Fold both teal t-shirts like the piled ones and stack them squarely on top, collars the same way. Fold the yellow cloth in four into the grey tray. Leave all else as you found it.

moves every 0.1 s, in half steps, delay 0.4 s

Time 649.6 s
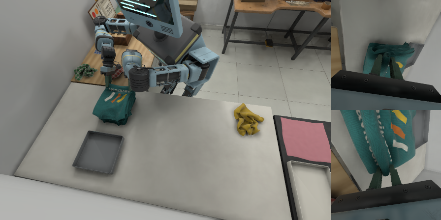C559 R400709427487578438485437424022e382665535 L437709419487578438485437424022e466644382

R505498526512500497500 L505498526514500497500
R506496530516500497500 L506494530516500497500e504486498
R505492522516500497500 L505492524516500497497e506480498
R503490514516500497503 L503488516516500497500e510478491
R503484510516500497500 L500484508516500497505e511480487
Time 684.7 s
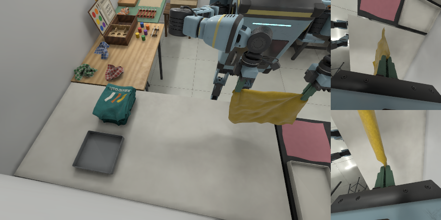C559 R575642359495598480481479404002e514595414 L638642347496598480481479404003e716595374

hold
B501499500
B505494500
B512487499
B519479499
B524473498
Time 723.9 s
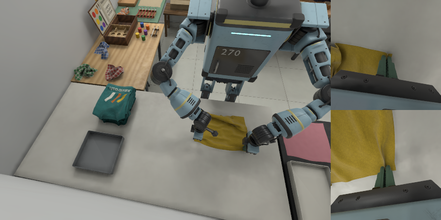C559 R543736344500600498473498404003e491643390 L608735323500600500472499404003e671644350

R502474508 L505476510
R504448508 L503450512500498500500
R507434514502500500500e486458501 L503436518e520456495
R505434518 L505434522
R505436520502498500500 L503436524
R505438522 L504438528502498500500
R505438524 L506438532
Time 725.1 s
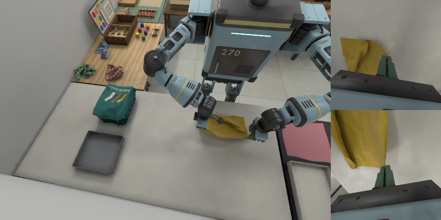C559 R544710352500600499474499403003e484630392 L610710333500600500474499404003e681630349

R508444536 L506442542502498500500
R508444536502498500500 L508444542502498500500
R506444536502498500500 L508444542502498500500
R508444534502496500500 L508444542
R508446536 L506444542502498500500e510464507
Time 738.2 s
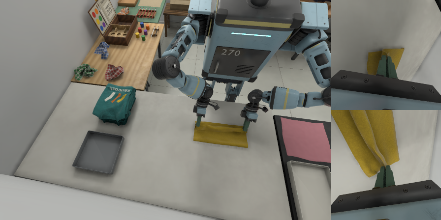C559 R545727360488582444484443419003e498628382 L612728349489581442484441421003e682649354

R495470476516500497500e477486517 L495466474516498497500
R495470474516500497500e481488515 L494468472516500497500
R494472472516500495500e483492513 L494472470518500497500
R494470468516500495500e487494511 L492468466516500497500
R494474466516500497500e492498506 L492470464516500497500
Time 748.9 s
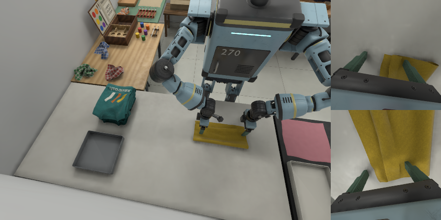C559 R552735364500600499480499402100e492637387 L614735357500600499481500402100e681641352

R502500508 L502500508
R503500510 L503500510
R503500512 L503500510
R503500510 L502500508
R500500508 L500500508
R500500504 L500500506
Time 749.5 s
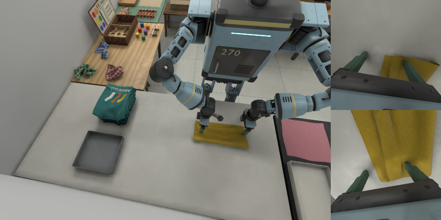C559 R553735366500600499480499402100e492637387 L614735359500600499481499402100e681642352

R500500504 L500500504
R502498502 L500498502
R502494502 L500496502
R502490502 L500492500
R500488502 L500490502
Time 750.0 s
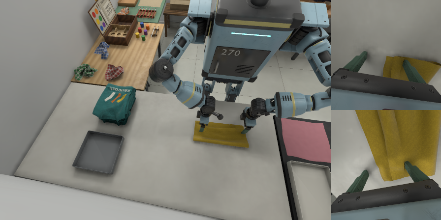C559 R553735368500600499480499402100e491637388 L614735361500600499481499402100e682642352

R500486502 L500490504
R500488504 L502490506
R500490506 L502490504
R500492506 L500492504
R500494504 L500494504
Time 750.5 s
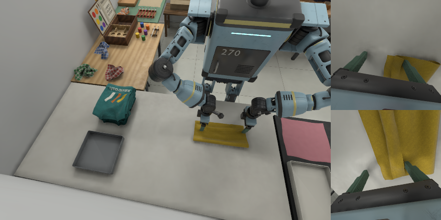C559 R553733368500600499480499402100e491636388 L614733361500600499481499402100e682641352

R500496504
hold
hold
hold
R502498502 L500498504
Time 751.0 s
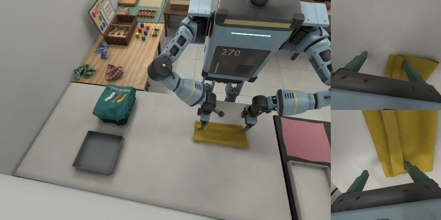C559 R553731370500600499480499402100e490634388 L615731363500600499481499402100e683640352

R502498506 L500498506
R503498512 L500498508
R501498514 L503498510
R503500514 L503498512
R503500516 L503500512
R503502516 L503504512
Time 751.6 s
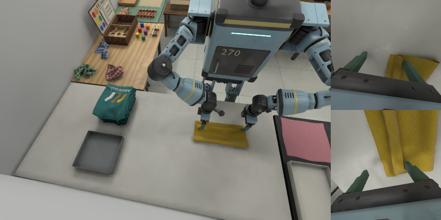C559 R554730371500600499480499402100e490634388 L615731363500600499481499402100e683640352

R503502516 L503504512
R503502516 L503504510
R503502514 L503504510
R503504514 L503504512
R503506514 L503504512
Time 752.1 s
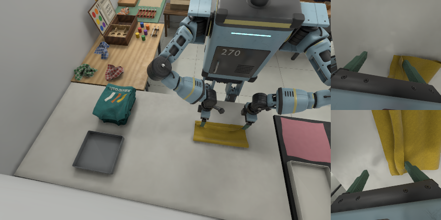C559 R555730375500600499480499402100e489635389 L616731366500600499481499402100e684641352

R503506514 L503504510
R503504512 L500504508
R502502508 L500502506
R500502504 L500502504
R500502502
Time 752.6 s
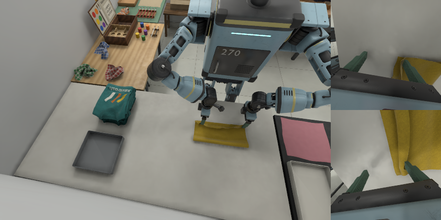C559 R555731379500600499480499402100e489636389 L616732369500600499481499402100e684642352

hold
hold
hold
R494500502e500494498
R488502503 L500498500e496492496
R482502505 L500496500e498490498
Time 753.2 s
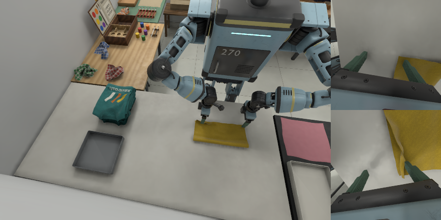C559 R556732380500600499480499402100e489637389 L616732370500600499481499402100e684643353

R478502505 L500494500
R478504505 L500494502
R480506505 L500492502
R484504505 L500490498
R488504505 L500492498
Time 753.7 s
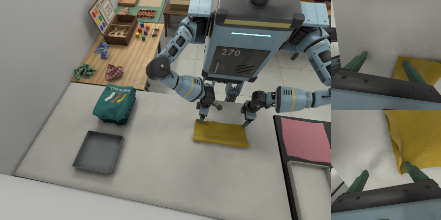C559 R553732381500600499480499402100e488636390 L616732370500600499481499402100e683642352

R492504506 L500492498
R496502508 L500490498500500500495
R499502510 L500488496
R501504514 L498488494500500500494
R501504520 L497486490
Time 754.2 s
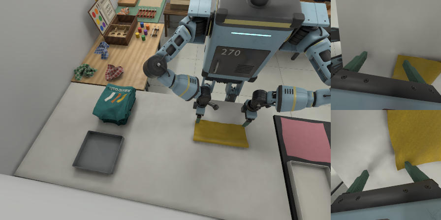C559 R549733382500600499480499402100e484636393 L616730370500600499481499402100e684641352

R501502524 L497484488500500500494
R503502522 L499486488
R503504520e496516506 L499488490
R503502516e494516506 L498490492
R503500512500500500497e498508504 L498492494500500500491
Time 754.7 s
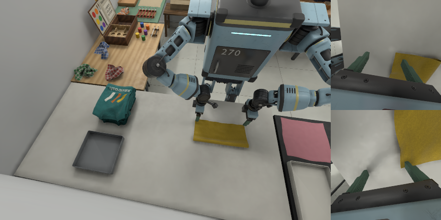C559 R548734386500600499480499402100e483637394 L616726369500600499481499402083e684639352

R500492506 L495486486
R500482502502500500495 L491480476500500500489
R500472498 L484476467
R500464496502500500494 L480468459500500500495
R500460494 L482468459
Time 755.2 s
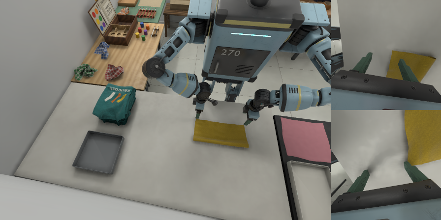C559 R549734391500600499480499402097e482640396 L615723366500600499481499402074e685637351

R502460492500500500492 L484474463500500500495
R501462484 L484478467
R501464476500500500491 L486480469500500500496
R500464464 L488480469e490482495
R499464454500500500489e506466492 L488482471
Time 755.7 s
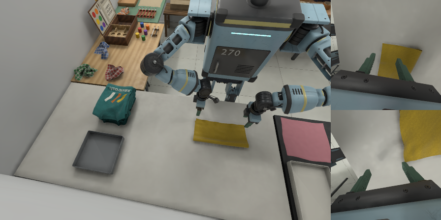C559 R549725390500600500480500402080e480635396 L611715357500600500481500402053e683632350

R501466444e509466489 L490486472
R500466438500500500491e511470489 L491486476500500500497
R501470440 L493492482
R501474444500500500496 L495494484
R499482454 L497496488
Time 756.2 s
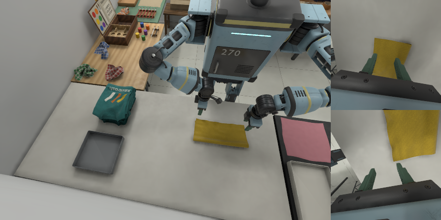C559 R549715381500600499480499402058e480627395 L607710349500600500481500402049e680628349

R500488468
R501492484 L500500498
hold
R500500498
hold
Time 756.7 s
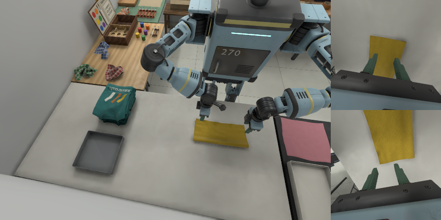C559 R549709366500600500480500402045e483622393 L606708344500600500481500402046e679626349

L500500500500502500500
R502500502500506500500 L496500496500506500500
R506500504498512500500 L491502490500512500500
R508502506498520500500 L485502487502520500500
R510504507498526500500 L481502483504526500500
R512504507496528500500 L479502481504528500500
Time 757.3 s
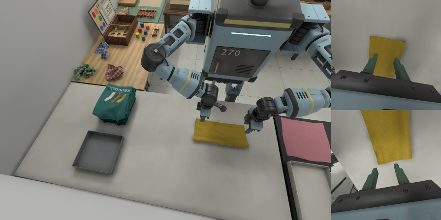C559 R549708365500600500479500402045e483621392 L606708344500600500480500402046e679626349

R512504505496528500497 L481504483502528500497
R512504505496528498497e508502494 L481504483502528502500
R514504505496528498500 L481504483504528502500
R514506503496528500500 L479506485504528500500
R514506503496528500500 L479506485502528500500
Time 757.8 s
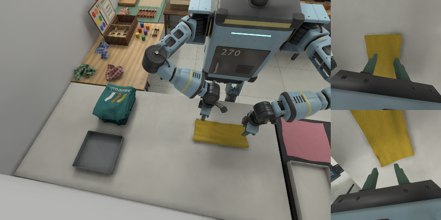C559 R552709366499600497459497409045e484623391 L601709340501600503460503409046e674627348

R514506503496528498500 L481508487502528502500
R516508503496528498500 L481506489502528502500e478502499
R518508501496528498500 L481506491502528502500e474502499
R518506499496528498500 L479506491502528502500e476506499
R516508499496528498500 L480510493504528502500e476510499
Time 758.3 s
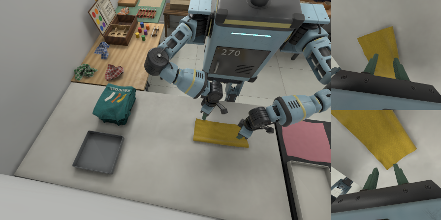C559 R555710367498600494436494423042e487625389 L596710336501600506437506423043e668630347

R516510499496528498500 L482510495504528502500
R518508497496528498500 L482506495502528502500
R520508497496528496500 L482508497502528502500
R522508497496530496500 L478508499502530504500
R524508495496534496500 L476508499504532504500
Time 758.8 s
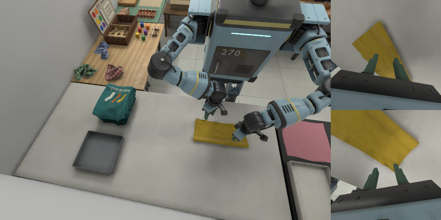C559 R560712368498600491418493443042e490629387 L591713334502600509418507443043e661631347

R528510494496536496500 L476508499504534504500
R530510492496536496500e529516486 L476510501504536504500
R532510492496536496500 L474510501502536504500
R534512492494534496500 L474512501502536506500
R532514494494534494500 L474514501504534506500
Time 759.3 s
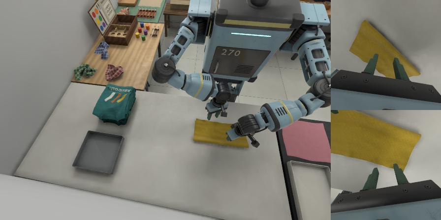C559 R566715366498599488405494470042e494634385 L585715334502599512405506468043e655634348

R528514492496532494500 L476514501504532504500e468508508
R526516493496528496500 L480516501502528504500
R522518495496522498500 L484518501502524504500
R518520497498516498500 L488522503502518502500
R512522497498512498500 L490522501500512502500
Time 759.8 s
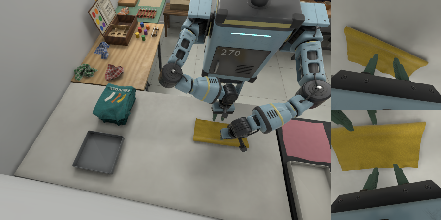C559 R575718364497599485400497503042e502640382 L578718334503599516400502502043e647638350

R506532498 L496530500
R500540498 L498538500
R498548500 L500544500500500500500
R500550500 L500548498
R500540500e508518504 L500540500
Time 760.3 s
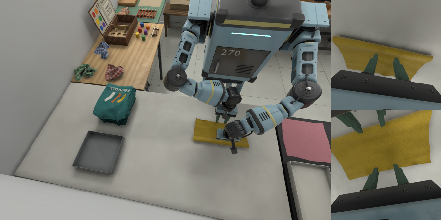C559 R580723363496598483402500520042e507646381 L574723335503599517402500519043e641642352

R500528500e504508502 L500528500
R500514500
L502508500
hold
hold
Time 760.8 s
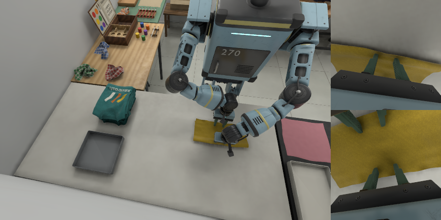C559 R579735363496598483402500520042e510652383 L574734335503598517402500519043e638649355

R498510502502500500496 L502508500500500500495
hold
hold
R498510500500500502500
R498510500500500502495 L502506500500500500496
hold
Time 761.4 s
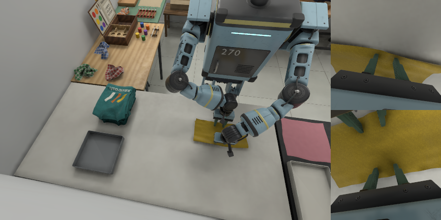C559 R580735363497598483402501520041e510652383 L574735335503599517402500519038e637650355

R496510500500500502496 L500506500502500500496
hold
R496510500502500500496 L500506500500500500495
hold
R496510502500500502496 L502506500500500500496
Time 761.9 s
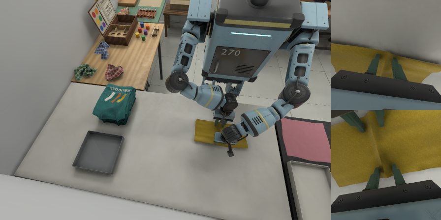C559 R580735363497598483402500520034e510652383 L574735335503599516402500519034e637650355

hold
hold
hold
R496510502502500500495 L500506500500500500496
hold
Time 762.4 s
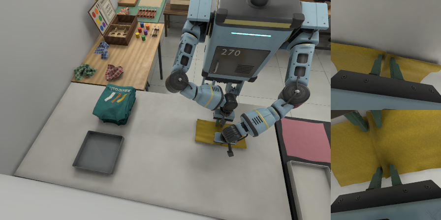C559 R580735363497598483402501520023e510652383 L574735335503599517402500519022e637650355

R496510502502500502496 L500506500500500500496
hold
R498510500500500500495 L502506500502500500495
hold
hold
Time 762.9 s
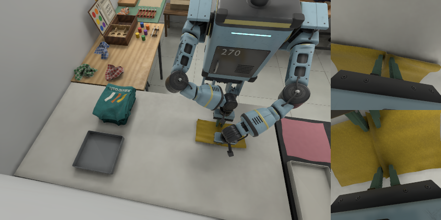C559 R580735363497598483402501520018e509652383 L574735335503599516402500519019e637650355

R496510500502500502489 L500508500500500500489
hold
R496510502
hold
hold
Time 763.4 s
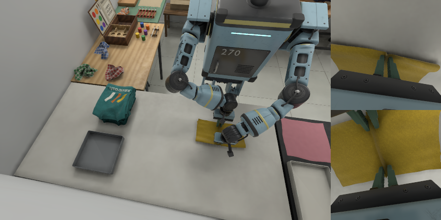C559 R580735363497598482402501520011e510652383 L574735335503598517402500519011e637650355

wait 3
R496504502 L502500500
R496496502 L502494500
R498484500 L500482500
R500474500 L500472498e506476492
R502470502 L500470500
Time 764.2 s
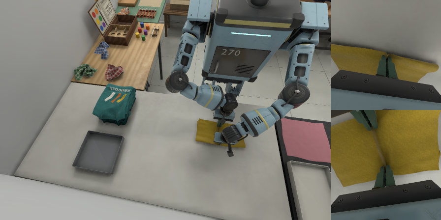C559 R580735363497598483402500520004e510652383 L574735335503599517402500519004e637650355

R502470502 L500472502
R502472502 L500472502
R502472500 L500472500
R500474500 L500476500
R500478502 L500480500
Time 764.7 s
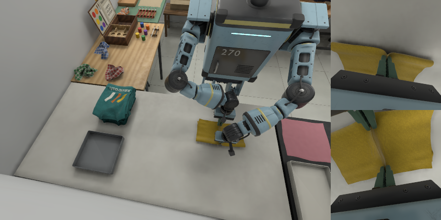C559 R580730363496598483402500520004e509650382 L574729335503599517402500519004e639646353

R500484502 L498484502
R500490500 L500490500
R500496500 L500496500
hold
hold
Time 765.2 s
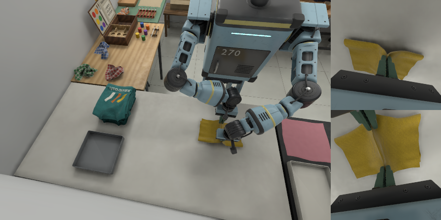C559 R580722363496598483402500519004e508646381 L574722335503599517402500519004e641642352

hold
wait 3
R502488502 L500488500
R502470502e498478496 L500472500
R502450500e496466494 L500452500
R500440500e494464494 L500440500
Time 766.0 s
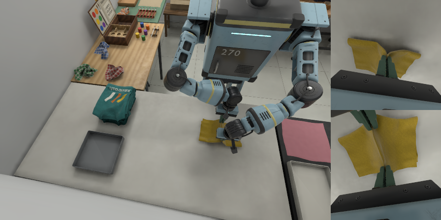C559 R580721363496598483402500520004e507645381 L574721335503599517402500519004e641641352

R500436500e490464495 L500436498500498500500
R498434496500498500500e490460495 L500434496500496500500
R496434494502492500500 L502434492502492500500
R490440493502486502500 L503440488502486500500e512464495
R485456491500480502500 L507456488500478502500
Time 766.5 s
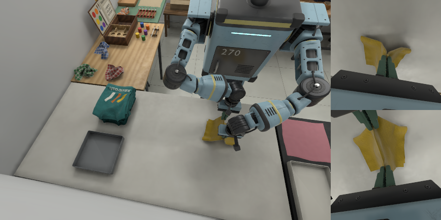C559 R580710363496598483402500520004e507639380 L574709335503599516402500519004e643636350

R483470491500476504500 L509472487500474504500
R483480491502474504500 L509480489500474506500
R483484491502472506500 L507482490500474506500
R483486491500474506500 L507486490500472504500
R483486489500474504500 L509488489500472504500
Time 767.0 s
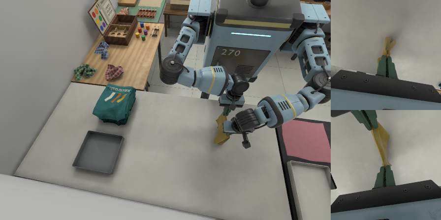C559 R577695361497598482400499507004e503629380 L575695332500599517400499506004e647626348

R481488487500474504500 L509488489498474506500
R481488485498474506500 L507488490498474506500
R481490483498474506500 L507488490498472504500e522488499
R479490483498474506500 L507490488498472504500e522486499
R479490481498474506500 L505490488498474506500
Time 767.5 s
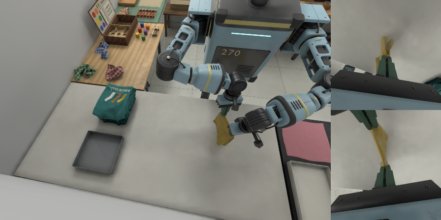C559 R573690358498598482402494482004e499624382 L577690330491598516402494481003e654625347

R479490479498476506500 L505492488498474506500
R479490477498476506500 L503490486496474506500
R479492477498474508500 L503492486496474504500
R477492475496474508500 L503492486496472504500
R476492473496476506500e488484509 L501494486494472504500
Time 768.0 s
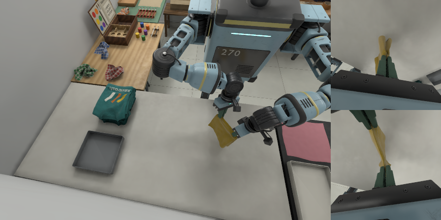C559 R567687353497598479409489459004e495621384 L579687327482598511410488457003e661623347

R476494473496476506500 L501494486494474504500
R476494471496476506500 L501494484494474506500
R476494469496476506500 L499496484494474506500
R474494467494476506500 L499494482494472504500
R474494465494476506500 L497494480494472502500e500486500
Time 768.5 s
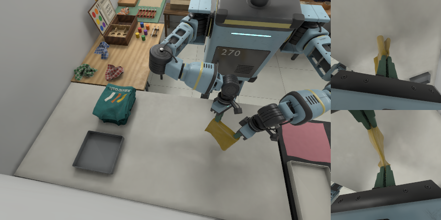C559 R562685346497597476422483440004e492618386 L579685324475597502424482437003e665621347

R472496464494476506500 L495496480494474502500e496486500
R470496462492476506500 L495498480492474502500e494490500
R470496460492476506500 L493496476492474504500e494490500
R470496458492476506500 L493498476492474502500
R467496456492476506500 L491498474492474502500
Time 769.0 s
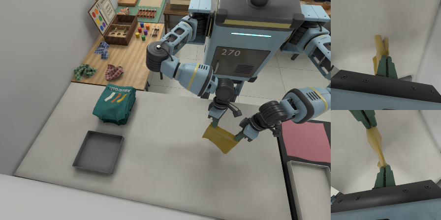C559 R556683337499596470439476424004e489617388 L577683320471595491443476421003e667620347

R465496454492478504500 L488498473490472503500
R465496450492478504500 L486498471490472501500
R465498448492476504500 L484498469490474501500
R463498446490476505500 L484498465490474501500
R461498442490478505500 L482500463492472498500
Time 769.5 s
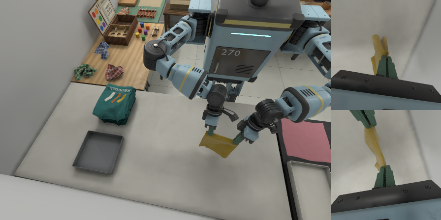C559 R549682326504593464460468414004e486617390 L574682314470593478465468412003e665617347

R459496440490480505500e502502500 L480500461492472498500
R458498438492480504500e506504496 L478502459490474499500
R458498438492480502500e508510494 L478500457490476499500
R458502438492482502500 L478504457492478498500
R458496436492482502500 L475500455492478498500
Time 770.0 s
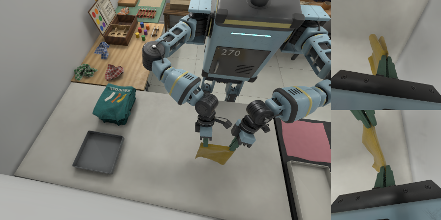C559 R542681311511590458480460410004e484619391 L568681306475590464488460409003e656617347

R458500438494484502500 L475502453494478496500
R459500440494486502500 L475500453494480496500
R461500444494488502500 L478500457494484496500
R465498452494490502500 L482500463494488496500
R472500464496494502500 L488500471496490498500
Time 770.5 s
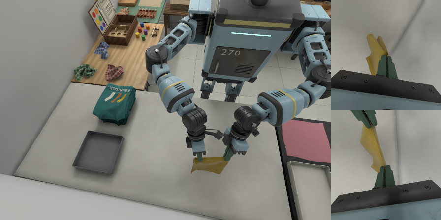C559 R533681295519587455498455411004e487622389 L559681295483587454506454411003e642619349

R477500475496498502500 L493502478498492498500
R483500487 L499502488
R488500495
hold
hold
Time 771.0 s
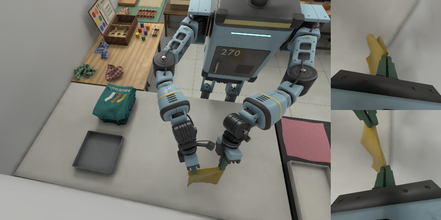C559 R527681283524585454507451413004e496626384 L553681286489585449516451414003e625623355

hold
hold
hold
hold
R496502498 L502502498
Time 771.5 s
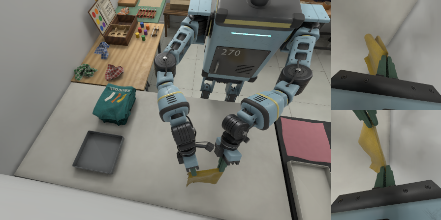C559 R526681282524585453508450414004e497627383 L552681286489585449517451415003e622624357

R500502500 L498502498
hold
hold
hold
hold
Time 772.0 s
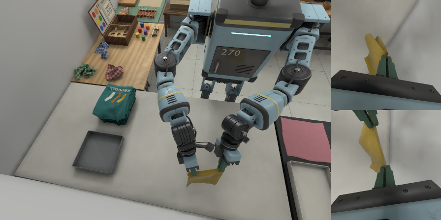C559 R526681282524585453508450414004e497627383 L552681285490585449517451415003e621624357

R500500500
hold
hold
hold
hold
hold
